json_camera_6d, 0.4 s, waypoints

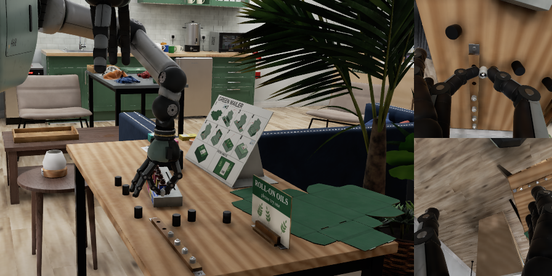R -165 -130 845, -4 97 22, -5 -23 97, 126, tips 0 -75 145, 23 74 147, 0 74 147, -23 74 147. L -127 145 1458, -6 98 21, 93 -2 37, 9, tips 0 15 145, 23 -82 143, 0 -12 146, -23 -82 143. Base. Camera 566, 3 -97 -22
{"right": {"position": [-0.165, -0.130, 0.845], "rotation": [-0.998, -0.025, -0.055, -0.048, -0.226, 0.973], "gripper": 0.126, "thumb": [0.000, -0.075, 0.145], "index": [0.023, 0.074, 0.147], "middle": [0.000, 0.074, 0.147], "ring": [-0.023, 0.074, 0.147]}, "left": {"position": [-0.127, 0.145, 1.458], "rotation": [-0.362, -0.218, 0.906, 0.930, -0.023, 0.366], "gripper": 0.009, "thumb": [0.000, 0.015, 0.145], "index": [0.023, -0.082, 0.143], "middle": [0.000, -0.012, 0.146], "ring": [-0.023, -0.082, 0.143]}, "base": [0.000, 0.000, 0.000]}

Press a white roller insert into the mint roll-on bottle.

{"right": {"position": [-0.165, -0.131, 0.846], "rotation": [-0.998, -0.025, -0.055, -0.048, -0.225, 0.973], "gripper": 0.126, "thumb": [0.000, -0.075, 0.145], "index": [0.023, 0.074, 0.147], "middle": [0.000, 0.074, 0.147], "ring": [-0.023, 0.074, 0.147]}, "left": {"position": [-0.144, 0.098, 1.560], "rotation": [-0.315, -0.222, 0.923, 0.947, -0.004, 0.322], "gripper": 0.000, "thumb": [0.000, 0.009, 0.143], "index": [0.023, -0.078, 0.145], "middle": [0.000, -0.002, 0.143], "ring": [-0.023, -0.077, 0.145]}, "base": [0.000, 0.000, 0.000]}
